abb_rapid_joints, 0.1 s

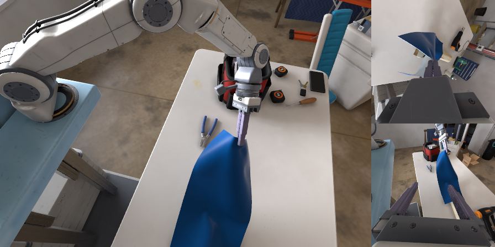R joints 57 20 144 47 72 17, 493 -200 452, 29 83 -47, 93 -36 -7, 80. L joints 26 62 72 43 68 -20, 790 263 308, 10 -66 -75, 46 -64 62, 2. Torso joints 941. Camera 716 -46 865, -15 50 -85, 97 26 -2
T_ROB_R: MoveAbsJ [56.9,20.3,144.1,47.4,72.3,17.3], vmax, fine, tool0;
T_ROB_R: g_MoveTo 80.0;
T_ROB_L: MoveAbsJ [26.0,61.8,71.8,42.9,68.3,-20.5], vmax, fine, tool0;
T_ROB_L: g_MoveTo 1.6;
Set_torso [941.3];

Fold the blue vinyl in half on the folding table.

T_ROB_R: MoveAbsJ [56.9,20.3,144.2,47.4,72.3,17.3], vmax, fine, tool0;
T_ROB_L: MoveAbsJ [28.1,49.3,85.7,44.2,67.5,-27.4], vmax, fine, tool0;
T_ROB_L: g_MoveTo 0.0;
